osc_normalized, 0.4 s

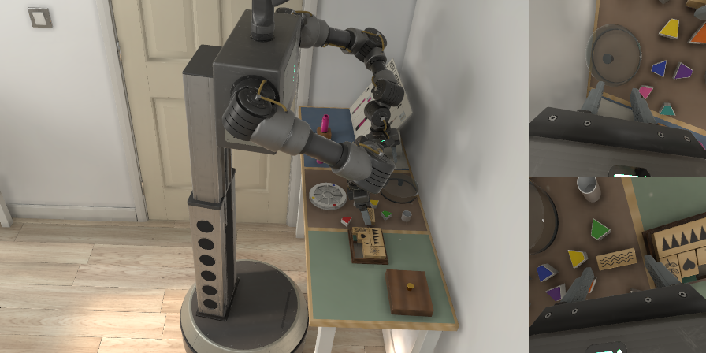R 429 39 39, 34 3 -94, 11 -99 0, 91. L 481 247 113, 33 -1 -94, -93 -18 -33, 47. Base. Camera 315 -1300 1285, -14 75 -65, 98 21 3

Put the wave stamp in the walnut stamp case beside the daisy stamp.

[0.003, -0.001, -0.050, 0.000, 0.000, 0.000, -0.65, 0.000, 0.000, 0.000, 0.000, 0.000, 0.000, 0.15, 0.000, 0.000, 0.000]
